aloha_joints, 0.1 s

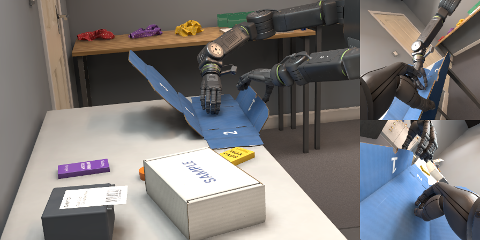R joints 81 32 -96 77 127 -40 -64, 574 -29 816, 11 23 -97, 8 97 24, 4, tips 11 32 103, 17 49 105, 3 49 105, -10 50 102, -23 51 92. L joints 83 57 -102 126 16 -19 65, 470 45 876, 31 -43 -85, -51 68 -53, 62, tips 16 -2 105, 18 -76 105, 3 -76 105, -11 -77 102, -23 -78 91. Torso joints 614. Base. Camera 830 1513 1270, -9 -95 -29, -99 11 -7
[1.445, 0.993, -1.784, 2.203, 0.274, -0.335, 1.142, 0.77, 0.016, -0.002, 0.105, 0.018, -0.076, 0.105, 0.003, -0.076, 0.105, -0.011, -0.077, 0.102, -0.023, -0.078, 0.091, 1.408, 0.564, -1.667, 1.349, 2.214, -0.701, -1.118, 0.05, 0.011, 0.032, 0.103, 0.017, 0.049, 0.105, 0.003, 0.049, 0.105, -0.010, 0.050, 0.102, -0.023, 0.051, 0.092, 0.614, 0.000, 0.000, 0.000]

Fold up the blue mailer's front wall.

[1.624, 0.923, -1.913, 2.087, 0.459, -0.305, 1.083, 0.73, 0.010, -0.006, 0.105, 0.018, -0.077, 0.105, 0.003, -0.076, 0.105, -0.011, -0.077, 0.102, -0.023, -0.079, 0.090, 1.385, 0.555, -1.665, 1.328, 2.218, -0.702, -1.141, 0.33, 0.015, 0.009, 0.106, 0.017, 0.049, 0.105, 0.003, 0.048, 0.105, -0.010, 0.050, 0.102, -0.023, 0.051, 0.092, 0.613, 0.000, 0.000, 0.000]
